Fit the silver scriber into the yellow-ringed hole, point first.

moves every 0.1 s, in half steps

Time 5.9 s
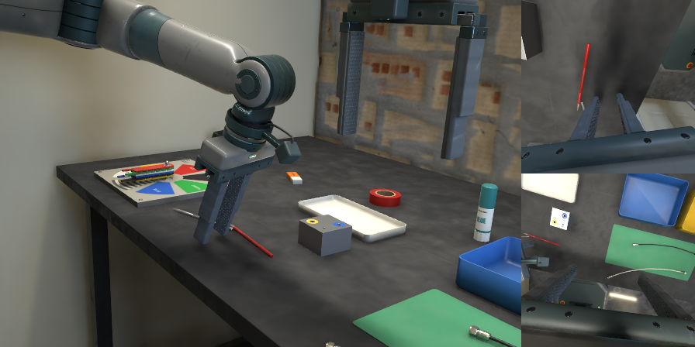C516 R540529395500600500566500425128e547471310 L483580448472594520442500419036e428495471

L483456553500504500500
L479464570
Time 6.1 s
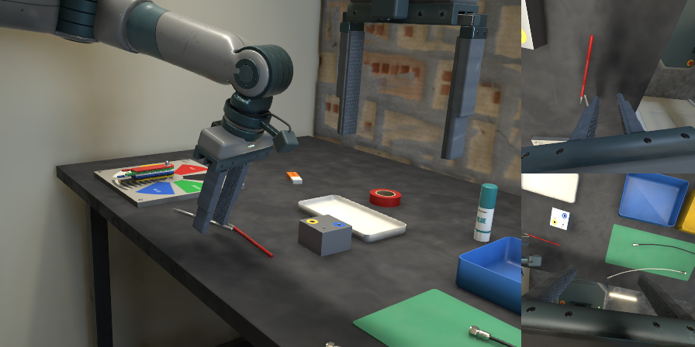C516 R540529395500600500566500425128e547471310 L482576452472594520441500419036e426493473

L476478578500504500500
L476498582500504500500e459490526
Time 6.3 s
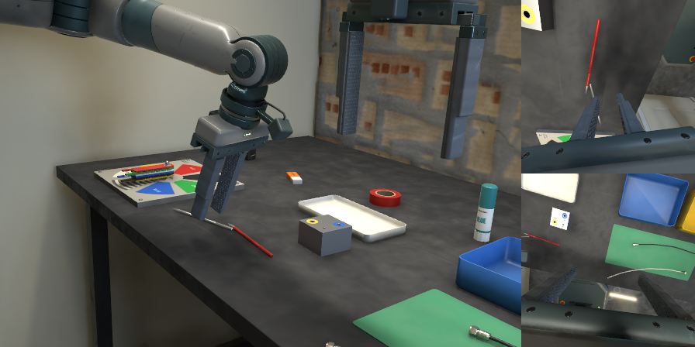C516 R539529395500600500566500425128e547471310 L481574458472594520440500420036e422491475

L476512578
L482526561500504500500
